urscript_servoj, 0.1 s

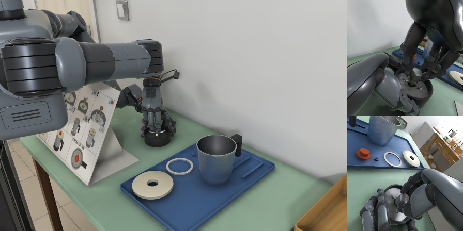R joints 87 -9 -91 61 102 -106 -158, 417 136 64, 0 0 -100, -42 -91 0, 19, tips 17 31 122, 25 67 124, 6 66 124, -13 40 58. L joints 46 77 -103 108 39 31 75, 422 148 25, -26 -79 -55, -92 38 -10, 92, tips 16 7 123, 29 -104 124, 6 -98 126, -14 -43 56. Torso joints 675. Base. Camera 140 -845 618, 29 84 -45, 94 -35 -4
servoj([1.5200, -0.1488, -1.5900, 1.0686, 1.7778, -1.8572, -2.7616]) # right
rq_move(205) # right
set_thumb([0.017, 0.031, 0.122]) # right
set_index([0.025, 0.067, 0.124]) # right
set_middle([0.006, 0.066, 0.124]) # right
set_ring([-0.013, 0.040, 0.058]) # right
servoj([0.8062, 1.3513, -1.8022, 1.8890, 0.6819, 0.5431, 1.3075]) # left
rq_move(11) # left
set_thumb([0.016, 0.007, 0.123]) # left
set_index([0.029, -0.104, 0.124]) # left
set_middle([0.006, -0.098, 0.126]) # left
set_ring([-0.014, -0.043, 0.056]) # left
set_torso([0.675])
set_base([0.000, 0.000, 0.0000])

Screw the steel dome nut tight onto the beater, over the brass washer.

servoj([1.5208, -0.1502, -1.5903, 1.0652, 1.7757, -1.8582, -2.7651]) # right
rq_move(244) # right
set_thumb([0.018, 0.040, 0.119]) # right
set_index([0.024, 0.061, 0.123]) # right
set_middle([0.006, 0.059, 0.122]) # right
set_ring([-0.013, 0.041, 0.058]) # right
servoj([0.8100, 1.3503, -1.8061, 1.8864, 0.6781, 0.5439, 1.3129]) # left
rq_move(51) # left
set_thumb([0.017, -0.012, 0.125]) # left
set_index([0.028, -0.094, 0.127]) # left
set_middle([0.006, -0.091, 0.126]) # left
set_ring([-0.013, -0.043, 0.056]) # left
set_base([0.000, 0.000, 0.0002])
